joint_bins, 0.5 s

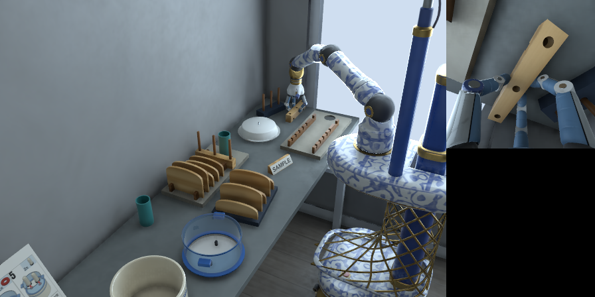R joints 33 65 -6 58 7 58 -38, 555 -361 33, 0 0 -100, 100 -2 0, 32, tips 0 -28 146, 18 13 144, -18 13 144. Torso joints 514. Base. Camera -246 1604 1133, 46 -71 -54, -86 -51 -5

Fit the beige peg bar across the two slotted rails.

128 116 128 135 127 132 128 22 128 131 128 127 128 128 129 127 128 128 128 128 128
